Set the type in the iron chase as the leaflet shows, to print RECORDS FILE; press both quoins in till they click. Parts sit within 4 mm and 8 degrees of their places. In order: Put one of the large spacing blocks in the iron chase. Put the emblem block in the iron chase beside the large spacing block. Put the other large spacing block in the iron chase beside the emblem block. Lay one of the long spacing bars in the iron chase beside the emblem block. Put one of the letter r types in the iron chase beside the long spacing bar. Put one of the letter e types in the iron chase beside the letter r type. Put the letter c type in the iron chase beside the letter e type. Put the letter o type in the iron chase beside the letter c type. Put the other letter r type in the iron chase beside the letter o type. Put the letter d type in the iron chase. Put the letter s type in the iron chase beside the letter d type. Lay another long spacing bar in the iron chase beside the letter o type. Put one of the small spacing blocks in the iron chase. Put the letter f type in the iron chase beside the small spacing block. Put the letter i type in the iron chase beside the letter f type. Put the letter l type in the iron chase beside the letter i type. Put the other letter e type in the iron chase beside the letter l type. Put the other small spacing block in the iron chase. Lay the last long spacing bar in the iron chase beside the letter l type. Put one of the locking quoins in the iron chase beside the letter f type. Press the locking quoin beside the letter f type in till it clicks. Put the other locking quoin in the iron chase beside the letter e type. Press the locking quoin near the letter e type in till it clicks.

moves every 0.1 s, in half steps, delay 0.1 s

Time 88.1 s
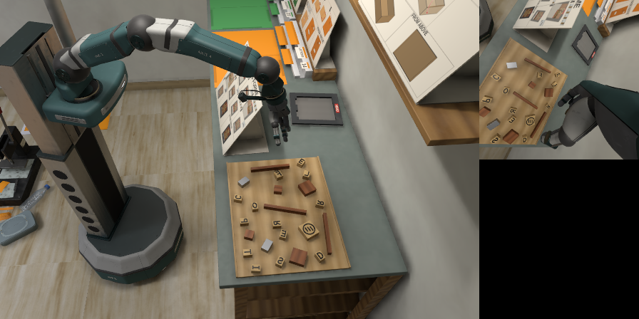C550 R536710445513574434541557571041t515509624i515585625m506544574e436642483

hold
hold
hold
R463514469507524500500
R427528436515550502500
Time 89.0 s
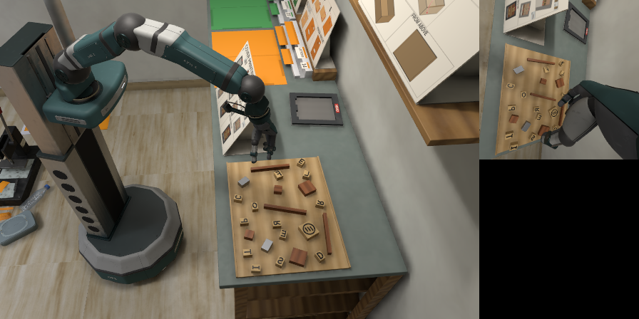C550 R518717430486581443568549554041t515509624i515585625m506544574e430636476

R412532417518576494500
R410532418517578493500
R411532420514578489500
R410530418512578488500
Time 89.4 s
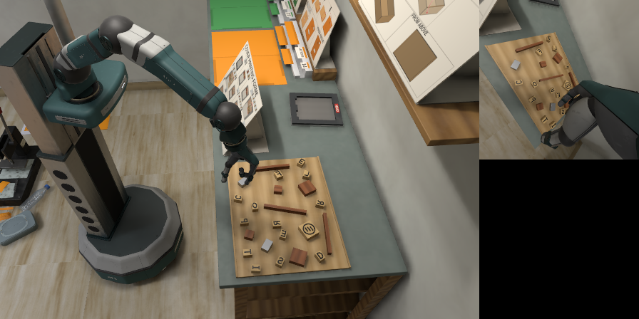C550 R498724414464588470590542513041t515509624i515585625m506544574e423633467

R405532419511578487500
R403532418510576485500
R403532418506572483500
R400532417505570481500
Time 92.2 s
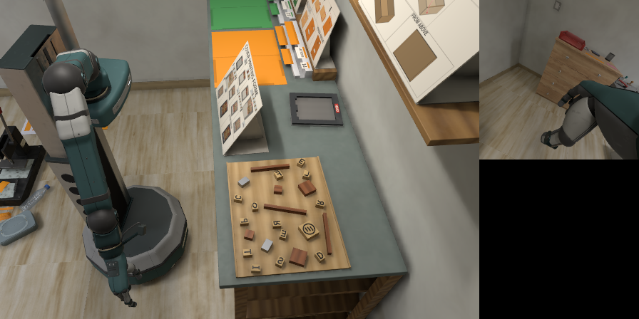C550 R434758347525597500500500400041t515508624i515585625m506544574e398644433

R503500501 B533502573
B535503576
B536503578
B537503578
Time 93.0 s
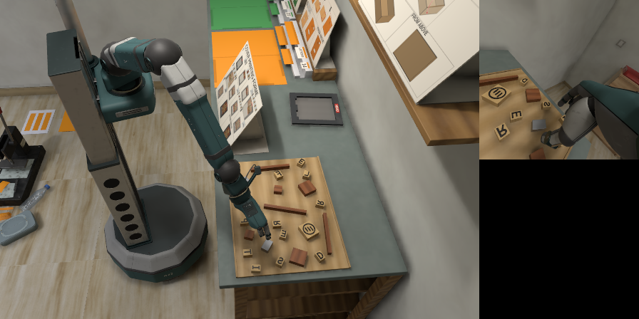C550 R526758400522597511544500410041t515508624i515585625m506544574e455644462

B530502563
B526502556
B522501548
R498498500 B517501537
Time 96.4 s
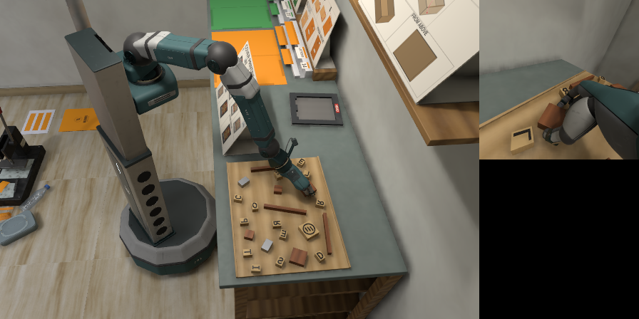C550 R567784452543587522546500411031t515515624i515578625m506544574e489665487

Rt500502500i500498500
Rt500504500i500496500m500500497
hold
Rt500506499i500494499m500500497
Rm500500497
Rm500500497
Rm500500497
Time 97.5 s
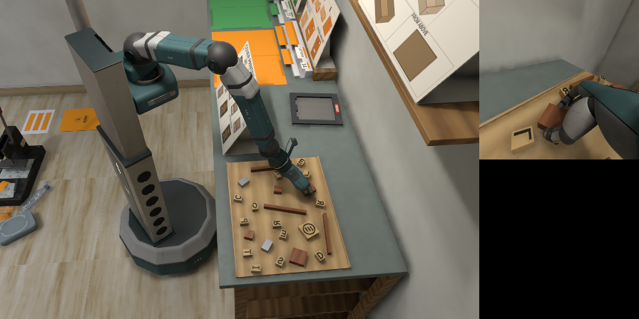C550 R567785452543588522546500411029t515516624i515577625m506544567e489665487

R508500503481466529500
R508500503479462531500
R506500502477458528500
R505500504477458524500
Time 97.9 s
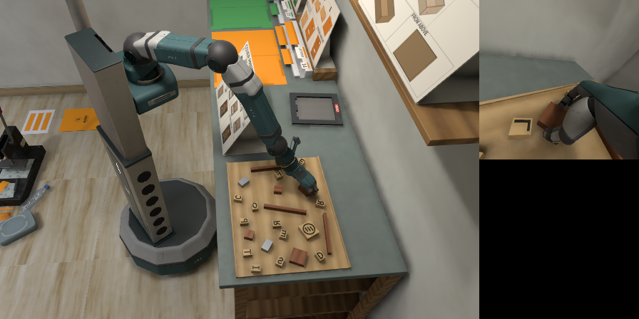C550 R568785452519597517567500426029t516516624i515577625m506544566e490664488

R505500504476458521500
R504500506474456519500
R504500506479466512500
R503500503490484505500
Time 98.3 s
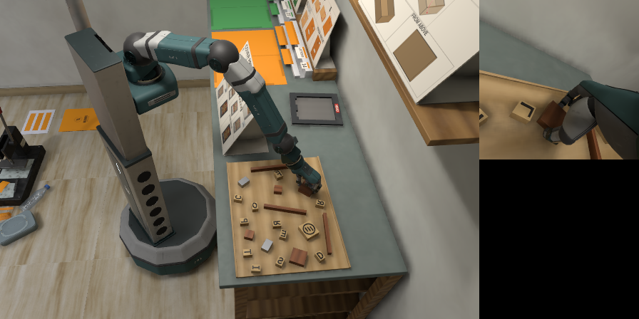C550 R568785452501600502587500451029t515516624i515577625m506544566e490665489

R502490501
R500474500
R498460499505510498500
R497454497516526491500
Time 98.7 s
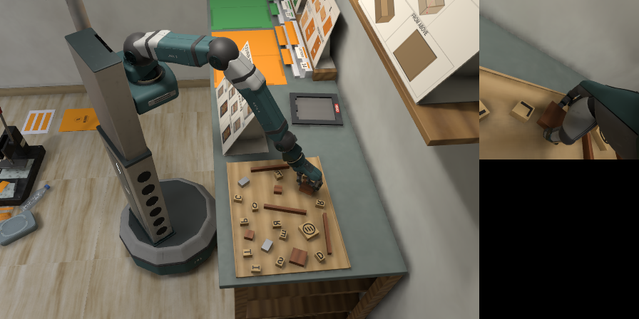C550 R568781452500600500588500453029t515516624i515577625m506544566e490663490

R507462523518524489500
R524480570510504495500
R538494604503486499500
R540498616500480500500
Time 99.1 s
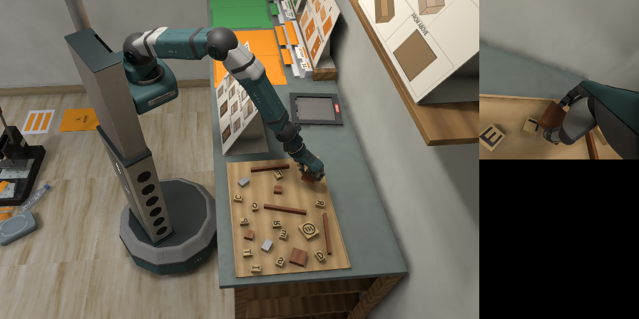C550 R571775462506599509584500446029t515516624i515577625m506544566e490656493

R540498618500480500500
R540498618500480500500
R541498618500480500500
R541500620500480500500
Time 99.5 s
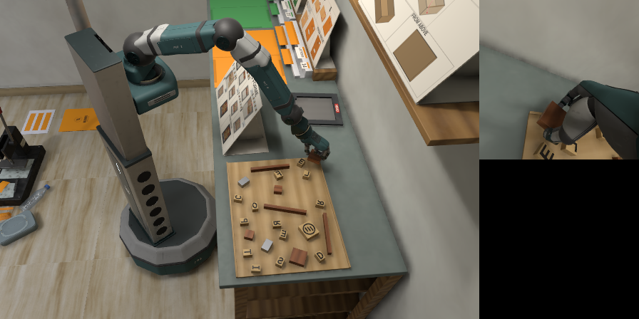C550 R580775487504599510591500459029t515516624i515577625m506544566e494656504

R539500619500480500500
R540498618500480500500
R541496620500480500500
R541498620501482498500
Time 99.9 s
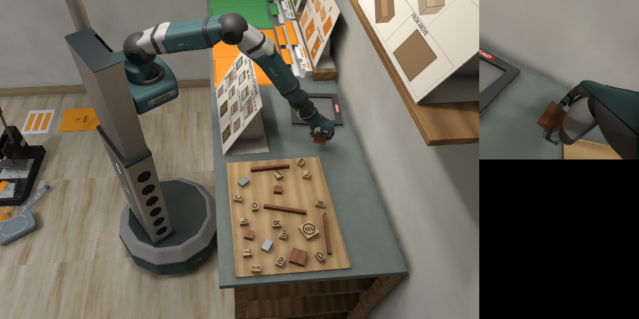C550 R588774511503599510596500474029t515516624i515577625m506544566e498658516

R539498619501482498500
R540498618500482500500t499506500i501494500
R540498618500482500500
R540498618501482498500
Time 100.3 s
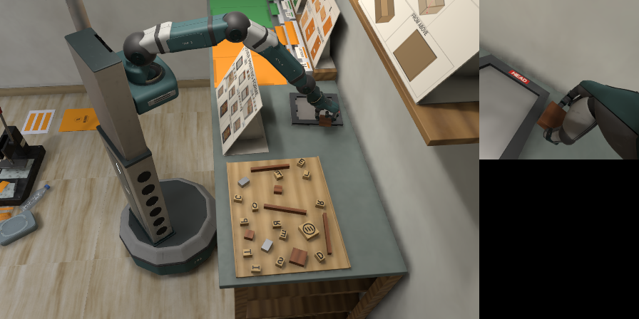C550 R597774536501599511599500487029t514516624i515577625m506544566e500664528

R529498593501486498500
R513498547
hold
hold
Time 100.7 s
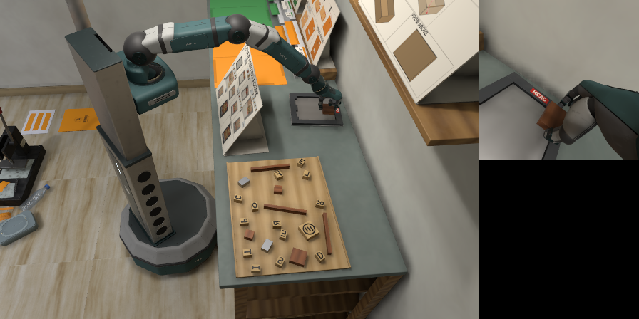C550 R602774552501599511600500495029t514516625i515577626m506544566e501670536

hold
R497512501501498492500t501509499i501491499m500500499
R496520501499496485500t501510499i501490499m500501498
R496516501500498487500t501511498
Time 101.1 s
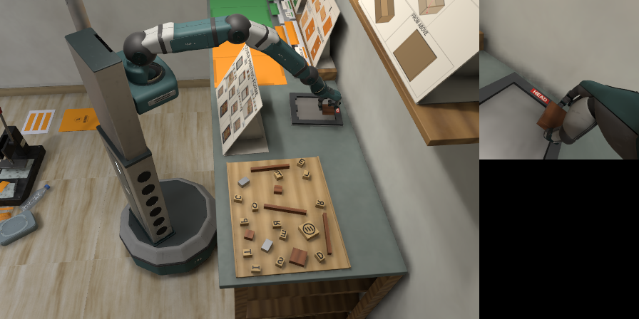C550 R601776552504599511600496496029t514516624i515576626m506544566e501670537

Rm500501498
Ri501490498
Rt502510499
hold
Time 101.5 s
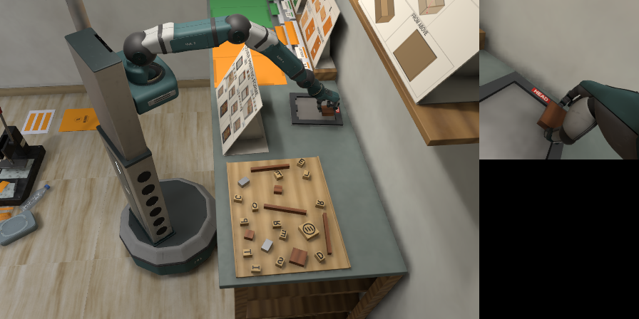C550 R601777552508599511600492497029t514516624i515576626m506545564e501671537

hold
R502512501499498502500
R502526501499498504500
R501534503
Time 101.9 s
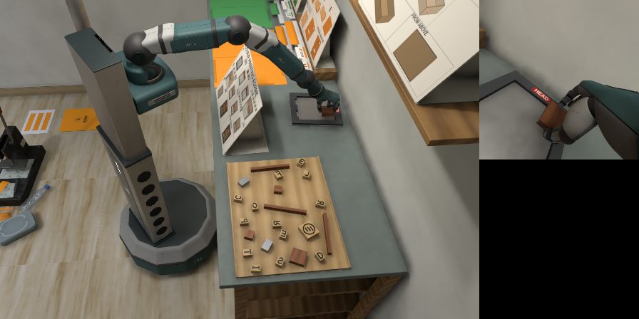C550 R601779552507599510600493497030t515516624i515576625m506545564e501672537

R501530503499500502500
R500522500499500502500
R499514496
R499506496
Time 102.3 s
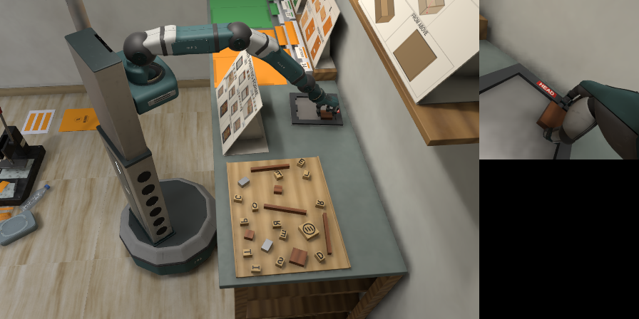C550 R602785552505599510600495497030t515516624i515576625m506545564e502678537

R499504496
hold
hold
hold
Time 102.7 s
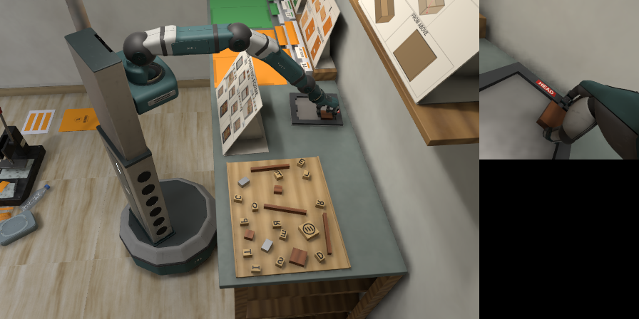C550 R602785552506599510600495497029t516516624i515576625m506545564e502678537

Rt499505500i500495500
R498502499t500499500i500499500
Rt500498500i500502500
Rt500496500i500504500
Ri500503500
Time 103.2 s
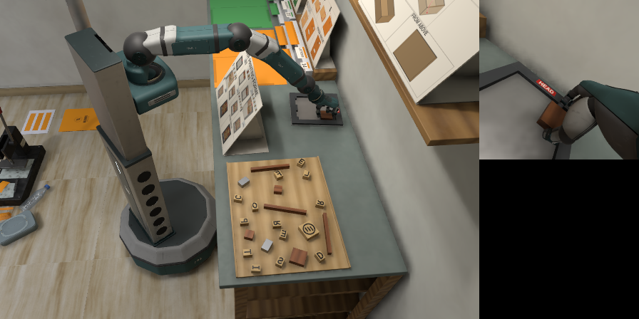C550 R601785551506599510600495497032t516514624i515578625m506545564e502678537

Rm500500501
Ri500501500m500499505
Rm500500506
Rm500500506
R498500499t500501500m500500505
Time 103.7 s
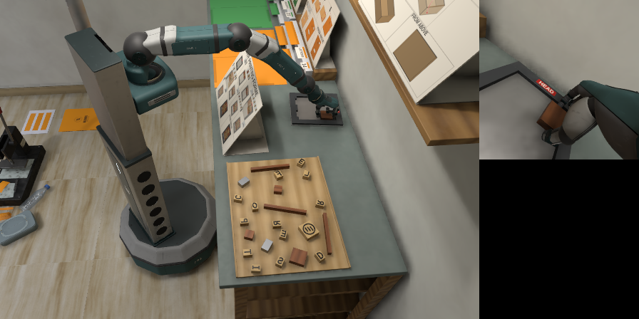C550 R601785551506599510600495497036t515512625i515581625m506544568e502678537

Rm500499504
Rm500499503
R498496499501500492500
R497494501503500480500
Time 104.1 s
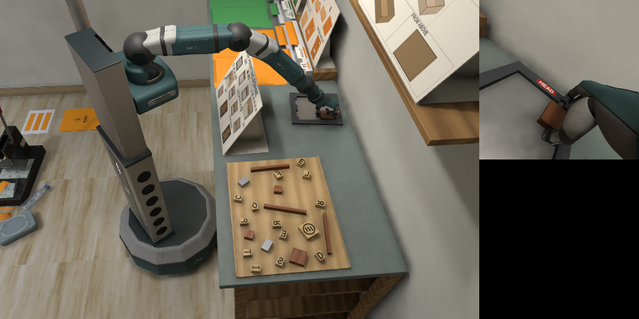C550 R601785551506599510600495497035t515512625i515581625m506544573e502678537

R496492501504500470500
R493494502504500465500
R500494500503500473500
R513496500
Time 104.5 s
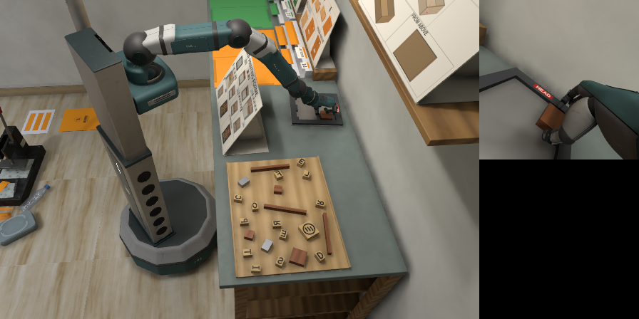C550 R601783552525596512597475497035t515512625i515581625m506544574e502675537

R522498499
R524498498
R518498498
R509500499501500498500
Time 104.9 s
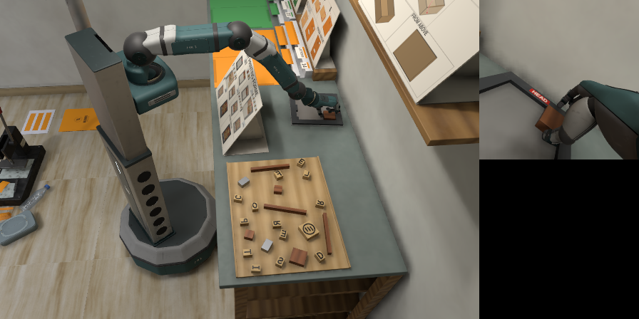C550 R605783551530595512595470496035t515513625i515581625m506544574e502677536

hold
hold
R496498501500500500500
R489492500
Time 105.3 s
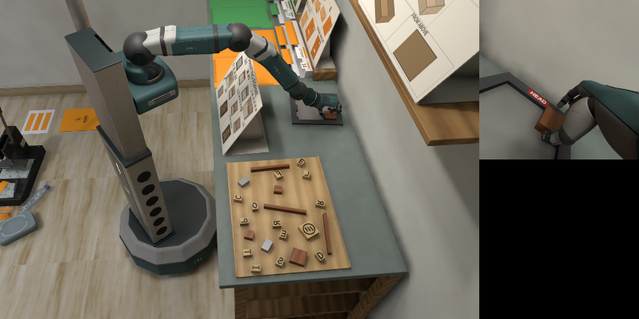C550 R606783551531594513595470496036t515511625i515581625m506544574e502678536

R485470499499500502500t500502500
R482450492499500510500
R465446467494502536500
R446454447490502558500t500499500
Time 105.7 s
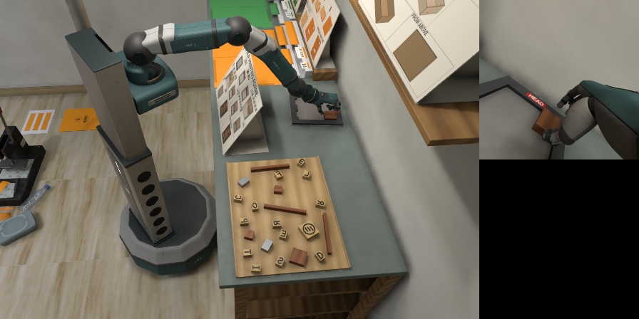C550 R603777551528595512596472496035t515513625i515581625m506544574e501670536

R459470460493500544500
R484488484498500518500
hold
R500500500499500502500
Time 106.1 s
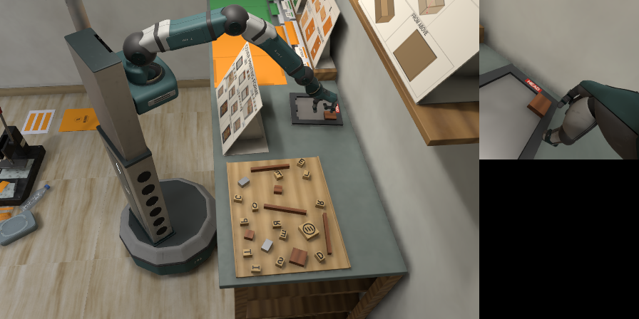C550 R594770543501600507600499496035t515512625i515581625m506544574e499660533

hold
hold
R500502500 B500500499
B500500494
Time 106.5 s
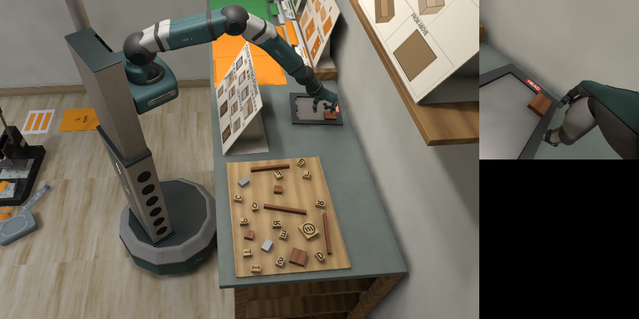C550 R594770543500600507600500496035t515512625i515581625m506544574e499660533

B500500484
B500500472
R501500498 B500500460
R501500496 B500500450
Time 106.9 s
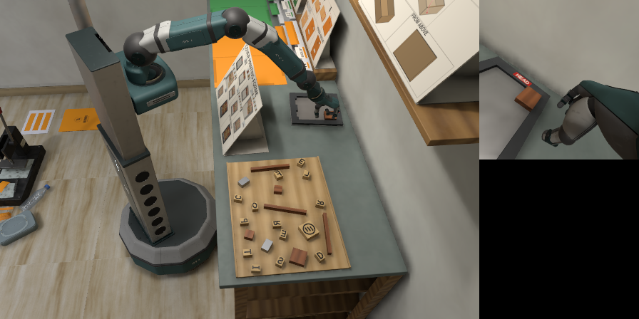C550 R595771532501600507600500490035t515512625i515581625m506544574e500660529

B500500442
B500500435
B500500429
B500500425
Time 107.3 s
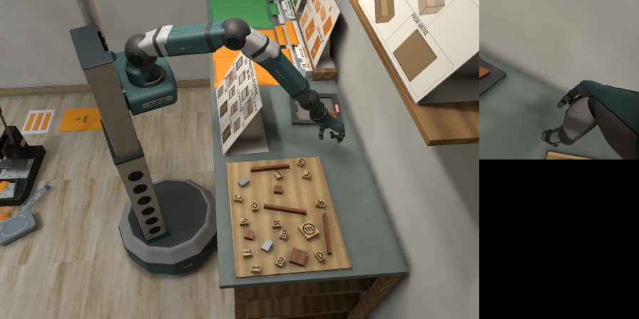C550 R595771497502600507596500472035t515512625i515581625m506544574e500660512

R498500498 B500500422
B500500421
B500500422
B500500425
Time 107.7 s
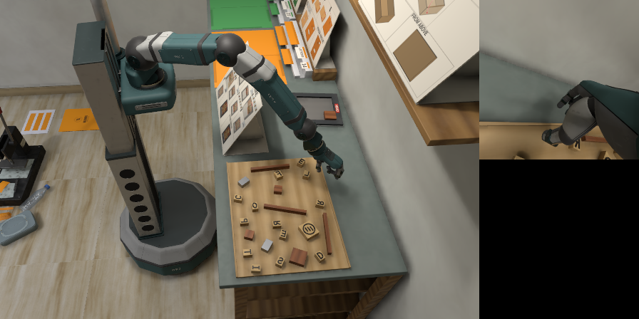C550 R584771453503600506587500451035t515512625i515581625m506544574e496660491

B500500429
B500500436
R500498500 B500500444
R501498502 B500500453
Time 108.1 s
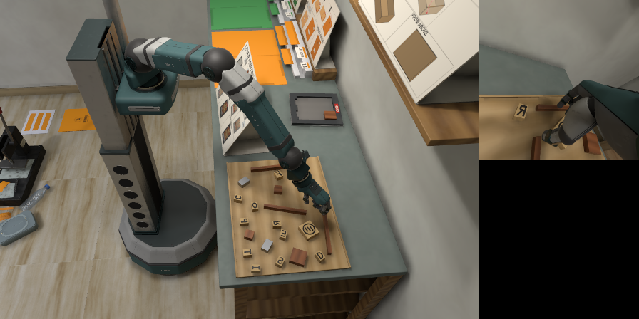C550 R567771418505600505575500434035t515512625i515581625m506544574e488660472

B500500463
R501500502 B500500474
B500500486
R501500502
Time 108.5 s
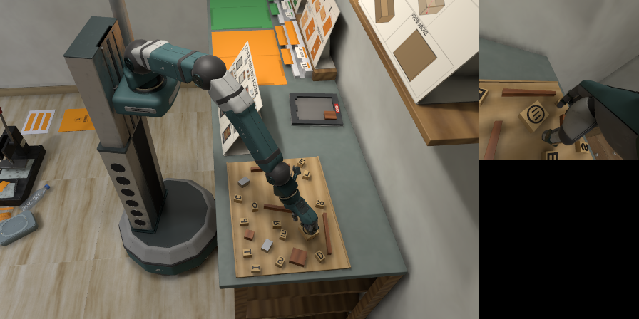C550 R556771403505600505568500427035t515512625i515581625m506544574e482660463

hold
R500500500
hold
hold
R516510510511520486500t500494500i500507500
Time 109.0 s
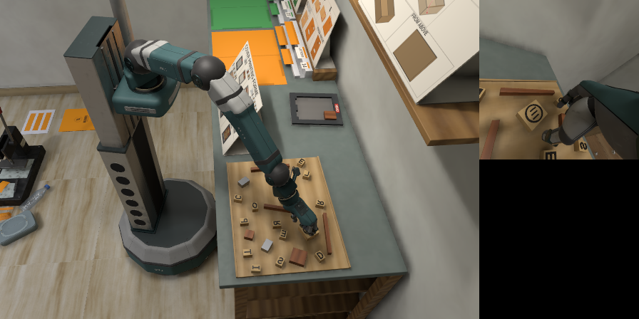C550 R556771402505600505568500427035t515512625i515581625m506544574e481660463

R530524521521536474500
R527536518517532476500
R517538512510520484500
R507526505
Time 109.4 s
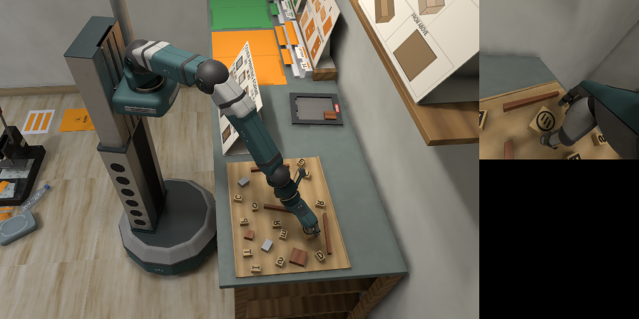C550 R561776406521597513552500414044t515507625i515588625m506544574e483664463

R503510501501502497500
hold
hold
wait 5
R501510502
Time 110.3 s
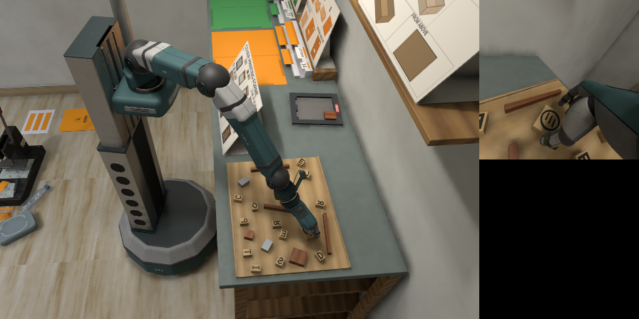C550 R562778407524596514550500413044t515506625i515588625m506544574e484667463

R504522503
R505528502
R505526502
R503516501499500498500
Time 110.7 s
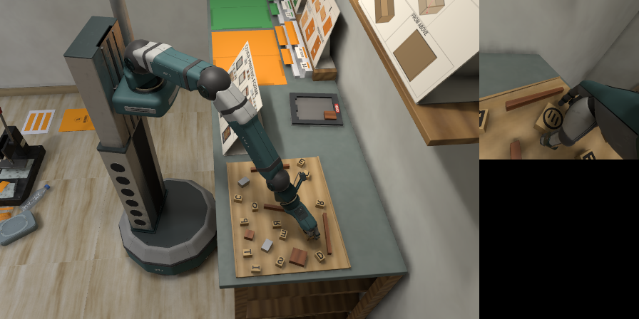C550 R563782407523596514550500413044t515506625i515588625m506544574e485671463

hold
hold
hold
Rt500505500i500495500
hold
